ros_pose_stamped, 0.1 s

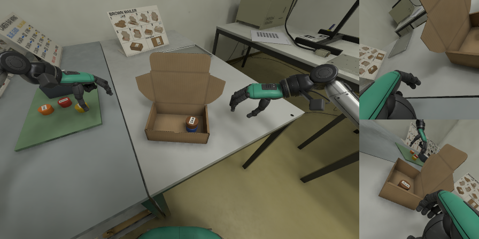R 547 -235 831, 8 24 -97, 32 91 25, 50, tips 15 14 124, 21 79 125, 4 80 125, -13 80 122, -27 82 109. L 585 311 857, 6 -5 -100, -83 55 -8, 88, tips 15 5 124, 24 -98 126, 7 -98 126, -10 -40 66, -21 -39 60. Base. Head 0 34. Camera 195 0 1186, 66 0 -75, 0 -100 0
right_pose: {position: {x: 0.5465, y: -0.2351, z: 0.8309}, orientation: {x: 0.167, y: 0.978, z: 0.126, w: 0.017}}
right_gripper: {position: 0.0503}
right_thumb: {thumb_x: 0.0152, thumb_y: 0.0142, thumb_z: 0.1244}
right_index: {index_x: 0.0206, index_y: 0.0792, index_z: 0.1251}
right_middle: {middle_x: 0.0042, middle_y: 0.0798, middle_z: 0.1248}
right_ring: {ring_x: -0.0128, ring_y: 0.0797, ring_z: 0.1216}
right_little: {little_x: -0.0272, little_y: 0.0818, little_z: 0.1090}
left_pose: {position: {x: 0.5850, y: 0.3106, z: 0.8569}, orientation: {x: -0.473, y: 0.880, z: -0.038, w: 0.014}}
left_gripper: {position: 0.0879}
left_thumb: {thumb_x: 0.0152, thumb_y: 0.0050, thumb_z: 0.1240}
left_index: {index_x: 0.0236, index_y: -0.0980, index_z: 0.1258}
left_middle: {middle_x: 0.0067, middle_y: -0.0978, middle_z: 0.1257}
left_ring: {ring_x: -0.0097, ring_y: -0.0399, ring_z: 0.0661}
left_little: {little_x: -0.0214, little_y: -0.0388, little_z: 0.0599}
base: {forward: 0.0000, left: 0.0000, turn_left: 0.000}
head: {pan: -0.002, tilt: 0.601}

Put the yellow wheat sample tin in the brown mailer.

right_pose: {position: {x: 0.5466, y: -0.2352, z: 0.8309}, orientation: {x: 0.167, y: 0.978, z: 0.126, w: 0.017}}
right_gripper: {position: 0.0502}
right_thumb: {thumb_x: 0.0148, thumb_y: 0.0149, thumb_z: 0.1243}
right_index: {index_x: 0.0205, index_y: 0.0792, index_z: 0.1247}
right_middle: {middle_x: 0.0043, middle_y: 0.0799, middle_z: 0.1248}
right_ring: {ring_x: -0.0129, ring_y: 0.0803, ring_z: 0.1211}
right_little: {little_x: -0.0272, little_y: 0.0820, little_z: 0.1087}
left_pose: {position: {x: 0.6083, y: 0.3606, z: 0.8544}, orientation: {x: -0.473, y: 0.880, z: -0.038, w: 0.014}}
left_gripper: {position: 0.0882}
left_thumb: {thumb_x: 0.0153, thumb_y: 0.0051, thumb_z: 0.1239}
left_index: {index_x: 0.0236, index_y: -0.0979, index_z: 0.1258}
left_middle: {middle_x: 0.0066, middle_y: -0.0980, middle_z: 0.1257}
left_ring: {ring_x: -0.0098, ring_y: -0.0406, ring_z: 0.0656}
left_little: {little_x: -0.0212, little_y: -0.0387, little_z: 0.0599}
base: {forward: 0.0001, left: 0.0002, turn_left: 0.000}
